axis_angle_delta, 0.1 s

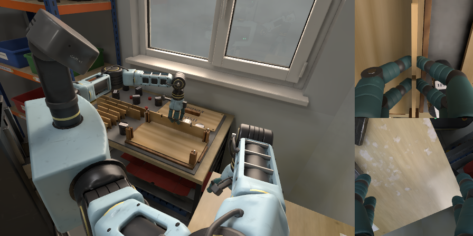R 364 -304 206, 0 0 -100, 0 100 0, 112, tips 19 -66 131, 19 66 131, -19 66 131, -19 -66 131. L 545 234 93, -2 -2 -100, 87 50 -2, 0, tips 19 8 130, 19 -7 131, -19 -7 131, -19 8 130. Base. Camera 35 -483 700, 49 67 -56, 83 -55 6

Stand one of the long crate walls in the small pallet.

right position: 0.0 0.0 0.0; rotation: -0.55 -0.77 0.33 0.1
left position: 0.0 0.0 -1.1; rotation: 0.13 -0.99 0.01 0.1; thumb: 0.0 -2.6 -1.6; index: 0.0 3.9 -3.3; middle: 0.0 3.8 -3.2; ring: 0.0 -3.8 -3.1
base: 0.0 0.0 0.0
